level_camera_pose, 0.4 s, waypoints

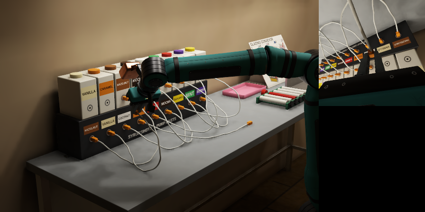R -93 497 1551, -32 76 57, -87 1 -50, 14. Camera 700, 0 30 95, 100 2 0
R477624638468576557413501450014

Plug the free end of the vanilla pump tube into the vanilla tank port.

R446620637451575544433500426000
